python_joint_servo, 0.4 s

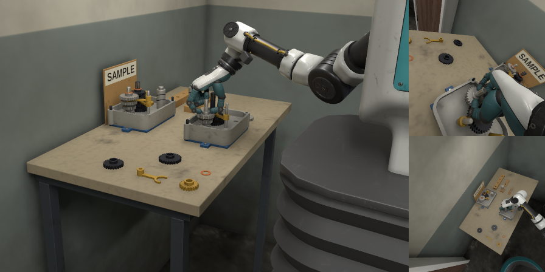R joints 36 35 67 61 -83 -46, 547 -417 870, -5 9 -99, 80 60 2, 12, tips 18 28 107, 18 64 109, 7 45 63, -10 43 56, -22 42 51. Torso joints 359. Base. Camera -8 624 1261, 44 -82 -36, -88 -48 4
arm.servo_j([0.628, 0.607, 1.175, 1.064, -1.450, -0.806])
arm.gripper.move(0.012)
arm.move_thumb(0.018, 0.028, 0.107)
arm.move_index(0.018, 0.064, 0.109)
arm.move_middle(0.007, 0.045, 0.063)
arm.move_ring(-0.010, 0.043, 0.056)
arm.move_little(-0.022, 0.042, 0.051)
torso.move(0.359)
base.move(0.000, 0.000, 0.000)

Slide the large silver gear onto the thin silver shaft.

arm.servo_j([0.629, 0.632, 1.261, 1.079, -1.500, -0.735])
arm.gripper.move(0.018)
arm.move_thumb(0.017, 0.023, 0.107)
arm.move_index(0.017, 0.069, 0.108)
arm.move_middle(0.007, 0.043, 0.071)
arm.move_ring(-0.010, 0.041, 0.062)
arm.move_little(-0.022, 0.040, 0.055)
